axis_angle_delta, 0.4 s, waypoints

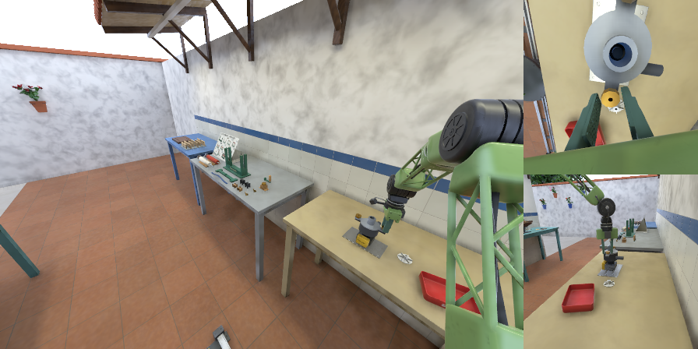R 890 122 131, 0 0 -100, 99 14 0, 34. Base. Camera 15 247 740, 74 51 -43, 57 -82 0

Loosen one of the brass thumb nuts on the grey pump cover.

position: 0.0 0.0 -0.1; rotation: 0.00 0.00 -1.00 38.5
base: 0.0 0.0 0.0
